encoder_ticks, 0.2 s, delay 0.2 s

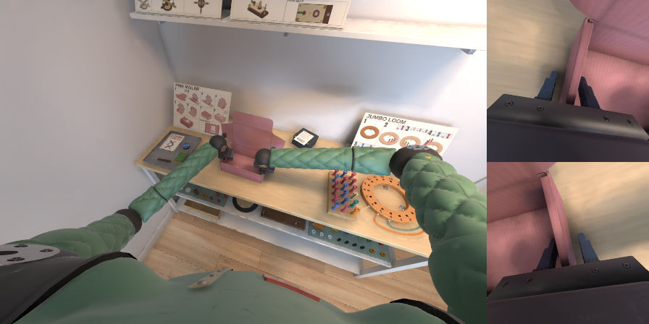R joints 67 28 -104 100 41 -73 101, 724 -33 23, 37 -9 -92, -25 -97 -1, 40. L joints 23 29 -35 98 28 -78 22, 788 197 25, 39 -10 -91, -23 -97 1, 40. Torso joints 846. Head 8 50. Camera 132 11 800, 63 9 -77, 14 -99 0
2813,2369,868,3191,2512,1215,3196,40,2306,2378,1647,3166,2366,1166,2301,40,846,2138,2621

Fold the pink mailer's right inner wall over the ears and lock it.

2831,2377,870,3221,2500,1183,3211,44,2316,2388,1655,3211,2369,1135,2308,45,845,2138,2620
